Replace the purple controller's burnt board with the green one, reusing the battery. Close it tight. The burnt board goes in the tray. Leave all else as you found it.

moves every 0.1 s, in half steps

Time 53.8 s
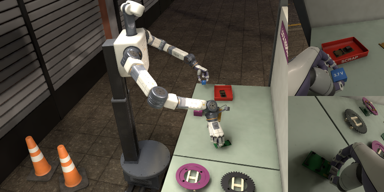C531 R575769546500600501516500401016t515532624i523563625m507563625r490540561l479540556e494689560 L585755710494581442404511525014t515473624i516434625m506455563r490457556l478458551e510705805

R502488501r500500497l501501498
R500474500r500500497l500500498
R500460512500494500500e494476487
R504450533500486500500r500501498l500500498
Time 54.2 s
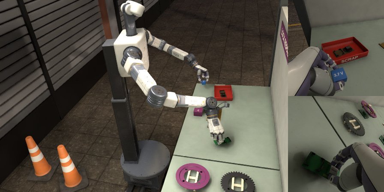C531 R575762548500600501519500402016t515532624i523563626m507563625r491540558l479540553e493686559 L585755710494581442404511525014t515473624i516434625m506455563r490457556l478458551e510705805

R508450553500476500500
R509458568500470500500
R510466575500466500500r499501499l500501499
R511470576500466500500
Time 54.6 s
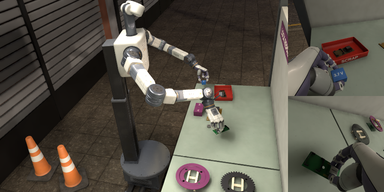C531 R577753563500600500541500409016t515532624i523563626m507563625r490541557l479541552e491683557 L585755710494581442404511525014t515473624i516434625m506455563r490457556l478458551e510705805

R512472579500464500500
R512474579502464501500m499495498r500501499e511490502
R512476579502466501500e512488503
R511478576500466500500
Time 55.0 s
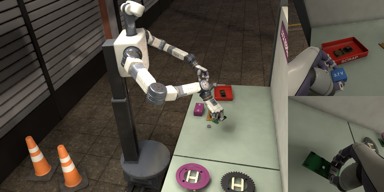C531 R580748580500600500563500422016t515532624i523563626m506563625r490542556l478542551e493681557 L585755710494581442404511525014t515473624i516434625m506455563r490457556l478458551e510705805

R511482576500466500500
R510484578502466501500
R510486578502466501500
R512488579501464498500
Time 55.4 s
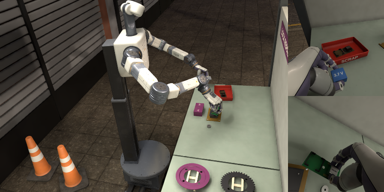C531 R582745596500600500581501441016t515532624i523563626m506563625r490542556l478542551e497681559 L585755710494581442404511525014t515473624i516434625m506455563r490457556l478458551e510705805

R512492579501464498500e522496510
R511494576500466500500
R511502569502470501500
R508518558502474501500
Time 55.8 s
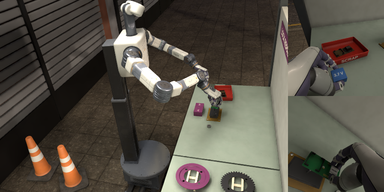C531 R584744612499600501593501462016t515532624i523563626m506563625r490542556l478542551e502682562 L585755710494581442404511525014t515473624i516434625m506455563r490457556l478458551e510705805

R506524538500482500500
R503516515
R499508502
hold
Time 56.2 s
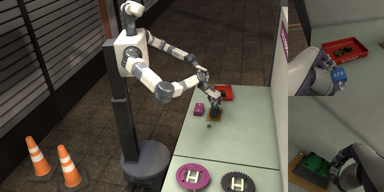C531 R585748616499600501595501468016t515532624i523563626m506563625r490542556l478542551e504684564 L585755710494581442404511525014t515473624i516434625m506455563r490457556l478458551e510705805

hold
Rt500509498i500494498r500501499
hold
R500500500502500497500
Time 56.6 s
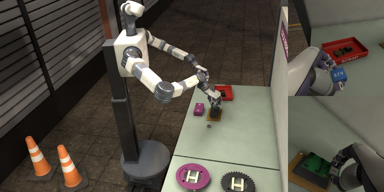C531 R585748616500600501595500468016t514531624i524562625m506563625r490543556l478542551e504684564 L585755710494581442404511525014t515473624i516434625m506455563r490457556l478458551e510705805

R497504501505500491500
R495506501505500491500
R495510501 Lt500488497i502515496
R499512502
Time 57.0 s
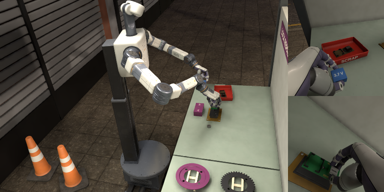C531 R584749616504600503595497468016t514531624i524562625m506563625r490543556l478542551e501685563 L585755710494581442404511525014t515474624i516434625m506455563r490457556l478458551e510705805

R500516500
R500514500
hold
hold
hold
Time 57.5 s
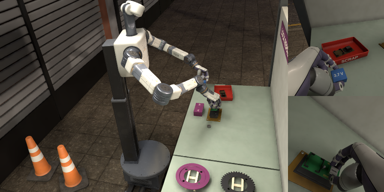C531 R584751616504600503595497468016t514531624i524562625m506563625r490543556l478542551e501686563 L585755710494581442404511525014t514474624i516434625m506455563r490457556l478458551e510705805

R502500501500504504500
R502500501499508506500
R502506501497506505500t502510497m500496499
R500510500499504502500
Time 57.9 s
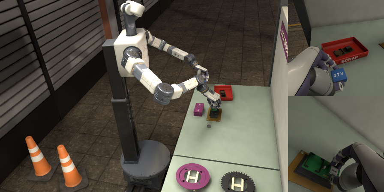C531 R584752616501600502593500464016t514531624i524562625m506563625r490543556l478542551e503686565 L585755710494581442404511525014t514474624i516434625m506455563r490457556l478458551e510705805

R500508500 Lt502487497
R500502500500500500500
R500500500
hold
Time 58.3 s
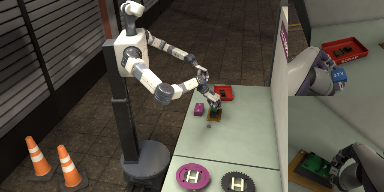C531 R584753616501600502593500463016t515532624i524562625m506563625r490543556l478542551e503687565 L585755710494581442404511525014t515474624i516434625m506455563r490457556l478458551e510705805

hold
R500504500500498500500
R498510499
R499520497500498500500e501504503
R501528498e502504504
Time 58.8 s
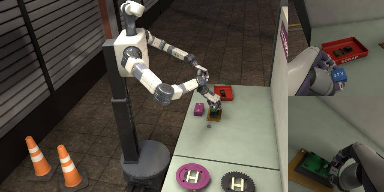C531 R584755616501600502594500465016t515532624i524562625m506563625r490543556l478542551e503688565 L585755710494581442404511525014t515474624i516434625m506455563r490457556l478458551e510705805

R500526500
R499518502
R500512500
R500510500
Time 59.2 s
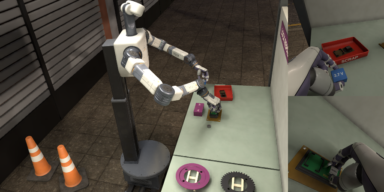C531 R584760616501600502594500465016t515532624i524562625m506563625r490543556l478542551e503689566 L585755710494581442404511525014t515474624i516434625m506455563r490457556l478458551e510705805

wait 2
Rt501507498i499496499m500497499
Rt500502500i500499500m500499500
Rt500499500i500501500m500501500
Rt500497500i500503500m500503500
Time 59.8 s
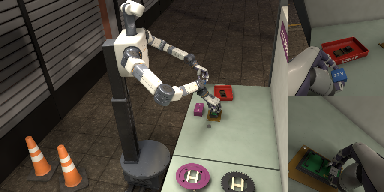C531 R584760616501600502594500465018t515530624i524563625m506564625r490543556l478542551e503689566 L585755710494581442404511525014t515474624i516434625m506455563r490457556l478458551e510705805

Rt500495500i500505500m500505500
Rt500493500i500507500m500507500r500498504l500499502
Rt500495500m500505500r500499504l500498505
Rr500498507l500499504
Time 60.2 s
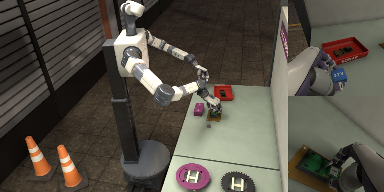C531 R584760616501600502594500465031t515524624i524570625m506570625r490541559l478540555e503689566 L585755710494581442404511525014t515474624i516434625m506455563r490457556l478458551e510705805

L500498493
R500498500r500500504l500500502 L501490459503502499500
R500494500r500500502 L502480420
R501478498r500500502 L505476401504502498500
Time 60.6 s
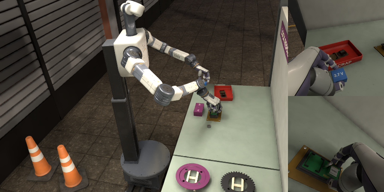C531 R584759616501600502594500465032t515523624i524570625m506571625r490541564l478540557e503689566 L585752699494582443404511526014t515474624i516434625m506455563r490457556l478458551e512710799

R500458496500498500500r500500502l500500502 L502478397505502499500
R498444492500490500500r500500502 L502480397505502499500
R493446489500480500500l501500501 L503482400505502499500
R488468481500470500500l501499501 L503486400504502498500
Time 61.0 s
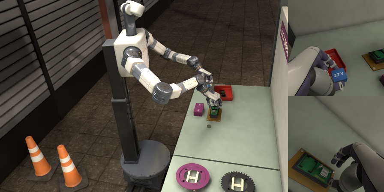C531 R583749614501600502597500475032t515523624i524570625m506571625r490540566l478540559e501684563 L586748677494584446405511528014t515474624i516434625m506455563r490457556l478458551e520719782

R488490477500464500500 L502488397504502498500e537518413
R487504474500464500500 L502492397505502499500
R487508474500464500500 L504494398505502499500
R486508476500464500500 L503494400504502498500
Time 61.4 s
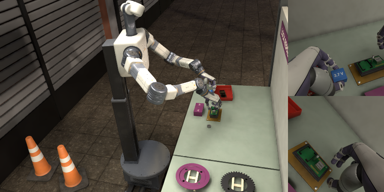C531 R580749609500600502600500502032t515523624i524570625m506571625r490540566l479539559e494680557 L587747655494586449405511530014t515474624i516434625m506455563r490457556l478458551e528722762

R486506476500462500500e478474482 L503494400504502498500
R486508476500462500500 L504494398504502498500
R489508475500464500500 L502502402505502499500e519486407
R488510477500464500500 L501526422503502499500
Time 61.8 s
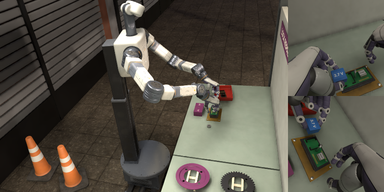C531 R578751603499600501596500529032t515523624i524570625m506571625r490540566l479539559e489675554 L588747633494588452406511532014t515474624i516434625m506455563r490457556l478458551e532721742

R486512476500464500500 L502550448501502498500
R486514476498462499500 L501546475
R488514477498462499500 L500526493
R486518476500462500500
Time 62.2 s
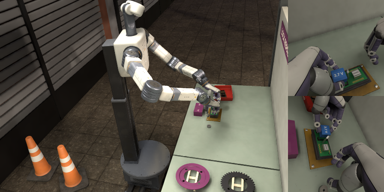C531 R575754598500600501584500554032t515523624i524570625m506571625r490540566l479539559e487673553 L588755628494588452406511533014t515474624i516434625m506455563r490457556l478458551e531722734

R486518476500462500500
R486518476500462500500
R485518478500462500500
R487518479498462499500
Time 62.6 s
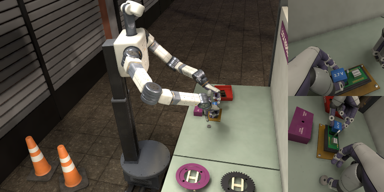C531 R572758593499600500566500575032t515523624i524570625m506571625r490540566l479539559e486677553 L588755628494588452406511533014t515474624i516434625m506455563r490457556l478458551e531722734

R490518478498466499500
R494510487500478500500
R498504496
hold
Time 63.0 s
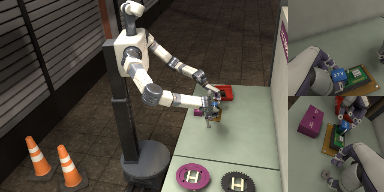C531 R571760590500600500556500583032t515523624i524570625m506571625r490540566l479539559e487679554 L588755629494588452406511533014t515474624i516434625m506455563r490457556l478458551e531722735

hold
L502504501
L502506501497498501500
L502508501
L500506500
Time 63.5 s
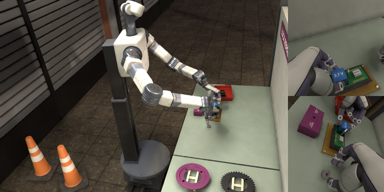C531 R571760590500600500556500583032t515523624i524570625m506571625r490540566l479539559e487679554 L588756629494587451406511532014t515474624i516434625m506455563r490457556l478458551e530722735

L498506499
hold
L497504498
L493502496
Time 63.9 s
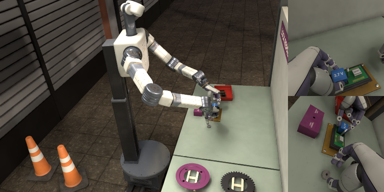C531 R571760591500600500556500583032t515523624i524570625m506571625r490540566l479539559e487679554 L588757628494587451406512532014t515474624i516434625m506455563r490457556l478458551e530723734

L497502498499500506500
L502502501496500511500
L503506502492500514500
L504506505490500517500
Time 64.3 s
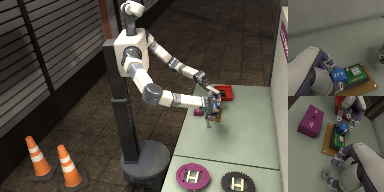C531 R571760591500600500556500583032t515523624i524570625m506571625r490540566l479539559e487679554 L588758628488585448405506532014t515474624i516434625m506455563r490457556l478458551e530723734

L505506503493500517500
L503506502496500511500
L502504501
L503504502
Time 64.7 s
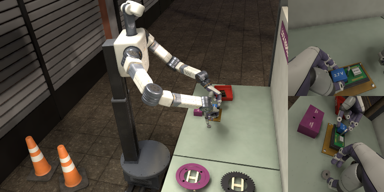C531 R571760590500600500556500583032t515523624i524570625m506571625r490540566l479539559e487679554 L588759629481581445405499531014t515474624i516434625m506455563r490457556l478458551e531722735

hold
hold
hold
Lt501493499i501507498
Lt500499500i500501500
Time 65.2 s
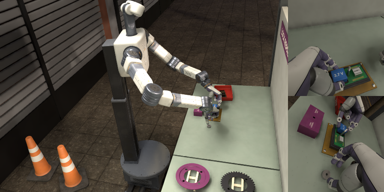C531 R571760590500600500556500583032t515523624i524570625m506571625r490540566l479539559e487679554 L588759629481582445405499531015t515474624i516434625m506455563r490457556l478458551e531722735

Lt500502500i500498500
Lt500504500i500496500
Lt500510500i500489500m500501503r500501502l500501501
Lt500521500i500477500m500500506r500500504l501502504
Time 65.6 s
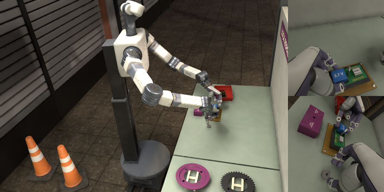C531 R571760591500600500556500583032t515523624i524570625m506571625r490540566l479539559e487679554 L588759629481582445405499531022t515479624i516429625m506456563r490457556l478458551e531722735

Lt500518500i500481500m500500506r500502506l500501503
Lt500511500m500500506r500501503l501502505
Lm500501505r500503504l500500503
Lm500501504r500502503l500500503
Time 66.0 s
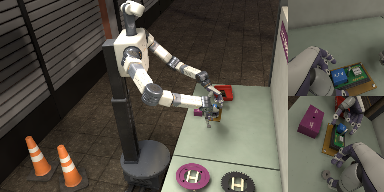C531 R571760591500600500556500583032t515523624i524570625m506571625r490540566l479539559e487679554 L588759629481582445405499531048t515497625i516410625m506456571r490459562l478460556e531722734

L500498500r500501503l500500502
Lr500500502
L500486500i499500500m500500501
L500468500r500499501l501500501
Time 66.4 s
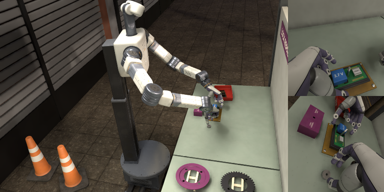C531 R571760591500600500556500583032t515523624i524570625m506571625r490540566l479539559e487679554 L588758629481582445405499531048t515497625i515410625m506457574r490460565l478460558e531722735

L486454504
L459450511503502499500e501502526
L434468517507502500500l500501501e490512533
L420494523509502496500e476524533
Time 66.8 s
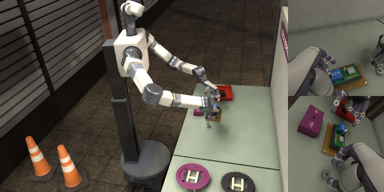C531 R571760590500600500556500583032t515523624i524570625m506571625r490540566l479539559e487679554 L581749631482583447405499532048t515497625i515410625m506457574r490460566l479460559e531722739

L412522523509502496500e463532532
L411538522508502498500e457534530
L432534518507502500500e465526524
L467516509e484512512
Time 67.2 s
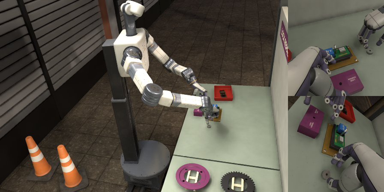C531 R571760591500600500556500583032t515523624i524570625m506571625r490540566l479539559e487680554 L563755636483586452405499533048t515497625i515410625m506457574r490460566l479461560e523729745

Le496502502
L503502499500500500500
hold
hold
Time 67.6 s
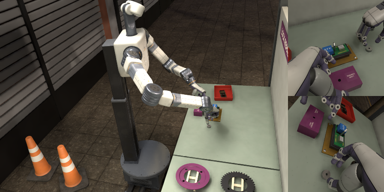C531 R571760590500600500556500583032t515523624i524570625m506571625r490540566l479539559e487679554 L563755636483587453406499533048t515497625i515410625m506457574r490460566l479461560e522729746

L498520499
L500538500
L500546500
L500540500
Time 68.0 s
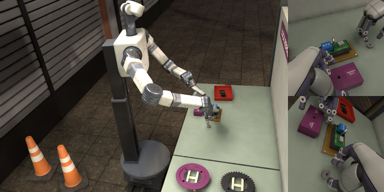C531 R571760591500600500556500583032t515523624i524570625m506571625r490540566l479539559e487679554 L563762636483587453406499533048t515497625i515410625m506457574r490460566l479461560e520731746

L500526500
L500508500
hold
hold
L500500500t500495500i500506500
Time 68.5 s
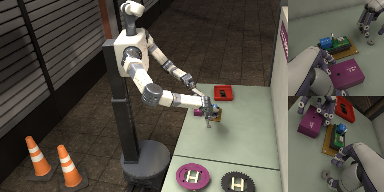C531 R571760591500600500556500583032t515523624i524570625m506571625r490540566l479539559e487679554 L562765636483587453406499533048t515497625i515410625m506457574r490460566l479461560e519731745

Lt500489500i500512500
Lt500489500
Lt500497500i501503500l500500499
Lt500491499i501509499m500500498r500500498l500499498
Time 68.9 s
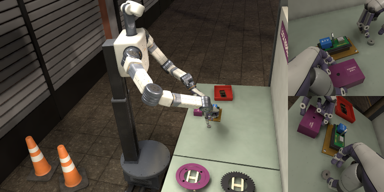C531 R571760591500600500556500583032t515523624i524570625m506571625r490540566l479539559e487679554 L562765636483586453406499533036t515489625i515419625m506457574r490460566l479461560e519731745

Lt501483498i502517498m500500497r500500497l501500497
Lt502479497i502521497m500500497r500500497l501499497
L500498500t502478496i502523496m500500497r500500497
L500494500t502477496m500500497r500500497l501500498
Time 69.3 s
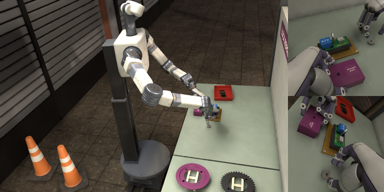C531 R571760591500600500556500583032t515523624i524570625m506571625r490540566l479539559e487679554 L562765636483587453406499533033t515487624i515421625m506457571r490460562l479460556e519731745

L500482500m500500497r500500497l500500498
L503466499t501478496m500500497r500500497l500500498e516490500
L517444491t501479497i502521497m500500497l500500498e531480490
L532426481t501481497i502520497m500500497r500499497l500499498e539472477
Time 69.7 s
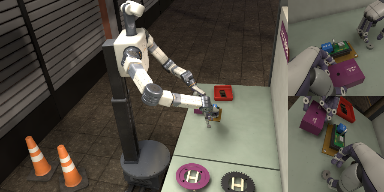C531 R571760591500600500556500583032t515523624i524570625m506571625r490540566l479539559e487680554 L564758635483587453406500533033t515487624i515420625m506457567r490460559l479460554e523729745

L546422473i502519497m500500497l500499498e546464464
L553428468t501482497i502518497l500499498
L563444463t501483498m500499498r499499499
L569462461t501484498i502517498l500499499
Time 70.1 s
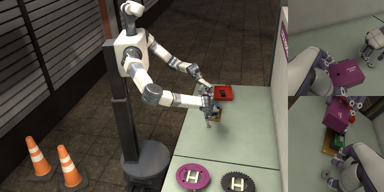C531 R571760590500600500556500583032t515523624i524570625m506571625r490540566l479539559e487679554 L575743629483587453406499533033t515487624i515420625m506456564r490459557l478459551e532721736

L565488464500502500500m500499499r499499499
L552512470
L529518482
L510510494
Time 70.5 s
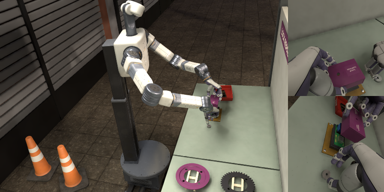C531 R571760590499600500556500583032t515523624i524570625m506571625r490540566l479539559e487679554 L586743622482587453406499534034t515487624i515420626m506455563r490458556l478458551e536716728

hold
L499502502
hold
hold
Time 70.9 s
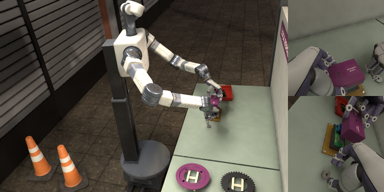C531 R571760591500600500556500583032t515523624i524570625m506571625r490540566l479539559e487679554 L586744622482587453406499534034t515487624i515420626m506455563r490458556l478458551e536716728

L500504500500496500500
L501508503500494500500
L499518502
L500530500
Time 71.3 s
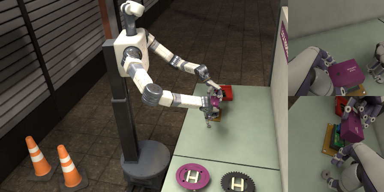C531 R571760591500600500556500583032t515523624i524570625m506571625r490540566l479539559e487679554 L586746623484586453405499531034t515487624i515420626m506455563r490458556l478458551e535717728

L500540500
L500540500t502483498r500499500
L500532500
L498520499
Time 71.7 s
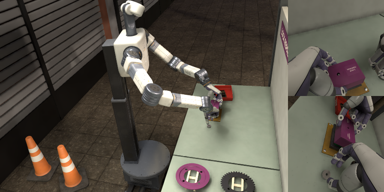C531 R571760590500600500556500583032t515523624i524570625m506571625r490540566l479539559e487679554 L586754623484587453405499531034t515487624i515420626m506455563r490457556l478458551e533719727

L500514500
L500510500
hold
hold
